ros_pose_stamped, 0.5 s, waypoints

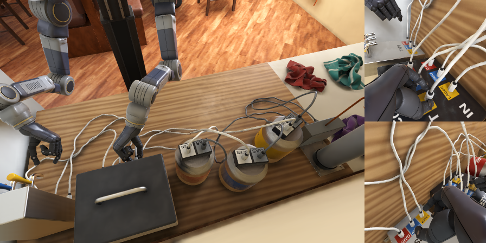R 549 -342 128, 74 -31 -59, 0 88 -47, 21, tips 15 22 124, 15 72 125, 7 43 74, -10 41 66, -21 39 59. L 642 -44 137, 68 13 -72, 3 98 21, 3, tips 15 -33 124, 22 -58 125, 7 -45 62, -11 -44 55, -23 -42 51. Base. Camera 883 48 736, -50 15 -85, 28 96 0
right_pose: {position: {x: 0.5486, y: -0.3416, z: 0.1278}, orientation: {x: -0.097, y: 0.887, z: -0.220, w: 0.395}}
right_gripper: {position: 0.0209}
right_thumb: {thumb_x: 0.0150, thumb_y: 0.0218, thumb_z: 0.1244}
right_index: {index_x: 0.0151, index_y: 0.0720, index_z: 0.1253}
right_middle: {middle_x: 0.0065, middle_y: 0.0435, middle_z: 0.0740}
right_ring: {ring_x: -0.0095, ring_y: 0.0407, ring_z: 0.0663}
right_little: {little_x: -0.0215, little_y: 0.0389, little_z: 0.0593}
left_pose: {position: {x: 0.6418, y: -0.0441, z: 0.1368}, orientation: {x: 0.054, y: 0.925, z: 0.091, w: 0.365}}
left_gripper: {position: 0.0034}
left_thumb: {thumb_x: 0.0154, thumb_y: -0.0334, thumb_z: 0.1241}
left_index: {index_x: 0.0216, index_y: -0.0583, index_z: 0.1254}
left_middle: {middle_x: 0.0065, middle_y: -0.0452, middle_z: 0.0624}
left_ring: {ring_x: -0.0106, ring_y: -0.0436, ring_z: 0.0555}
left_little: {little_x: -0.0226, little_y: -0.0424, little_z: 0.0510}
base: {forward: 0.0000, left: 0.0000, turn_left: 0.000}

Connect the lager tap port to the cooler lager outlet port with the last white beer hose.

right_pose: {position: {x: 0.5492, y: -0.3425, z: 0.1271}, orientation: {x: -0.097, y: 0.887, z: -0.220, w: 0.394}}
right_thumb: {thumb_x: 0.0156, thumb_y: 0.0211, thumb_z: 0.1249}
right_index: {index_x: 0.0149, index_y: 0.0714, index_z: 0.1255}
right_middle: {middle_x: 0.0065, middle_y: 0.0436, middle_z: 0.0742}
right_ring: {ring_x: -0.0096, ring_y: 0.0407, ring_z: 0.0665}
right_little: {little_x: -0.0209, little_y: 0.0387, little_z: 0.0586}
left_pose: {position: {x: 0.6485, y: -0.0436, z: 0.1351}, orientation: {x: 0.074, y: 0.926, z: 0.081, w: 0.361}}
left_gripper: {position: 0.0000}
left_thumb: {thumb_x: 0.0192, thumb_y: -0.0634, thumb_z: 0.1100}
left_index: {index_x: 0.0218, index_y: -0.0311, index_z: 0.1111}
left_middle: {middle_x: 0.0065, middle_y: -0.0450, middle_z: 0.0631}
left_ring: {ring_x: -0.0108, ring_y: -0.0438, ring_z: 0.0552}
left_little: {little_x: -0.0222, little_y: -0.0424, little_z: 0.0512}
base: {forward: 0.0001, left: 0.0000, turn_left: -0.001}
